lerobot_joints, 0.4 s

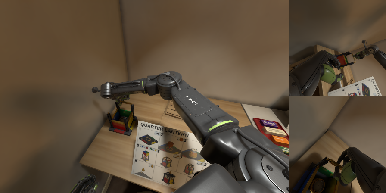R joints 86 14 -106 66 54 -84 104, 625 -141 165, 0 -8 -100, 72 -69 6, 1, tips 17 35 106, 19 55 108, 7 45 63, -10 43 56, -22 42 51. L joints -48 11 -4 125 118 -22 -12, 273 100 151, 42 -90 8, -88 -39 26, 26, tips 15 -27 124, 21 -67 125, 4 -67 126, -12 -68 122, -27 -70 109. Torso joints 465. Base. Camera 96 -37 681, 67 -34 -66, -45 -89 0
{"right_j1.pos": 86.3, "right_j2.pos": 13.7, "right_j3.pos": -105.8, "right_j4.pos": 66.5, "right_j5.pos": 53.5, "right_j6.pos": -83.9, "right_j7.pos": 103.7, "right_grip.pos": 1, "right_thumb_x.pos": 17.4, "right_thumb_y.pos": 34.5, "right_thumb_z.pos": 106.4, "right_index_x.pos": 18.6, "right_index_y.pos": 55.5, "right_index_z.pos": 108.2, "right_middle_x.pos": 6.8, "right_middle_y.pos": 45.2, "right_middle_z.pos": 62.9, "right_ring_x.pos": -10.3, "right_ring_y.pos": 42.8, "right_ring_z.pos": 55.8, "right_little_x.pos": -21.8, "right_little_y.pos": 41.5, "right_little_z.pos": 50.8, "left_j1.pos": -48.5, "left_j2.pos": 10.7, "left_j3.pos": -3.8, "left_j4.pos": 124.6, "left_j5.pos": 118.1, "left_j6.pos": -21.7, "left_j7.pos": -12.2, "left_grip.pos": 27, "left_thumb_x.pos": 15.0, "left_thumb_y.pos": -26.6, "left_thumb_z.pos": 124.4, "left_index_x.pos": 20.9, "left_index_y.pos": -67.3, "left_index_z.pos": 125.0, "left_middle_x.pos": 4.1, "left_middle_y.pos": -67.0, "left_middle_z.pos": 125.7, "left_ring_x.pos": -12.4, "left_ring_y.pos": -68.1, "left_ring_z.pos": 121.7, "left_little_x.pos": -27.4, "left_little_y.pos": -69.8, "left_little_z.pos": 109.0, "t1.pos": 465.1, "forward.pos": 0.0, "left.pos": 0.0, "turn_left.pos": 0.0}

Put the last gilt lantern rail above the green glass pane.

{"right_j1.pos": 85.4, "right_j2.pos": 13.1, "right_j3.pos": -105.5, "right_j4.pos": 64.7, "right_j5.pos": 53.8, "right_j6.pos": -83.4, "right_j7.pos": 103.5, "right_grip.pos": 0, "right_thumb_x.pos": 17.7, "right_thumb_y.pos": 38.6, "right_thumb_z.pos": 105.0, "right_index_x.pos": 20.1, "right_index_y.pos": 51.1, "right_index_z.pos": 105.6, "right_middle_x.pos": 6.8, "right_middle_y.pos": 45.3, "right_middle_z.pos": 63.0, "right_ring_x.pos": -10.6, "right_ring_y.pos": 42.3, "right_ring_z.pos": 56.3, "right_little_x.pos": -21.1, "right_little_y.pos": 40.7, "right_little_z.pos": 51.5, "left_j1.pos": -48.5, "left_j2.pos": 10.7, "left_j3.pos": -3.8, "left_j4.pos": 124.6, "left_j5.pos": 118.1, "left_j6.pos": -21.7, "left_j7.pos": -12.2, "left_grip.pos": 27, "left_thumb_x.pos": 15.2, "left_thumb_y.pos": -26.5, "left_thumb_z.pos": 124.4, "left_index_x.pos": 20.9, "left_index_y.pos": -67.2, "left_index_z.pos": 125.5, "left_middle_x.pos": 4.1, "left_middle_y.pos": -67.0, "left_middle_z.pos": 125.7, "left_ring_x.pos": -12.5, "left_ring_y.pos": -67.4, "left_ring_z.pos": 121.7, "left_little_x.pos": -27.4, "left_little_y.pos": -69.7, "left_little_z.pos": 108.9, "t1.pos": 465.1, "forward.pos": 0.1, "left.pos": 0.0, "turn_left.pos": 0.0}
